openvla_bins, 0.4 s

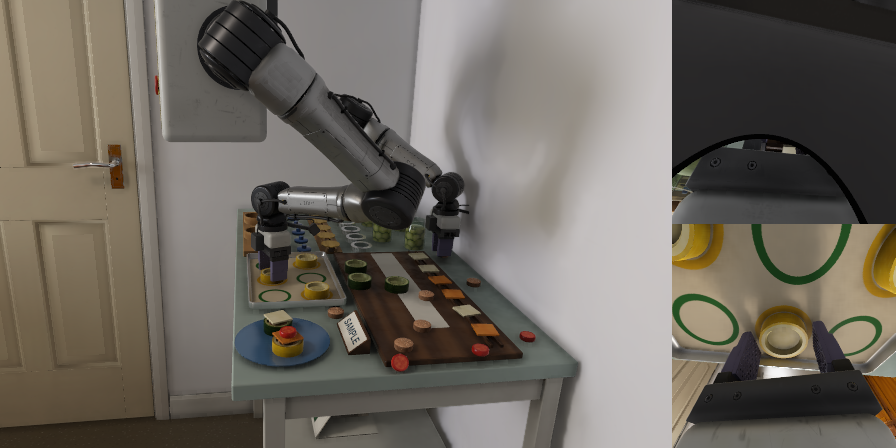R -150 108 1218, -4 96 29, 48 27 -83, 65. L 289 69 1406, -4 96 29, 15 29 -94, 31. Base. Camera 495, 4 -96 -29

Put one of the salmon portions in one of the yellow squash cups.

145 105 118 128 140 132 177 90 101 110 128 128 127 81 128 128 128
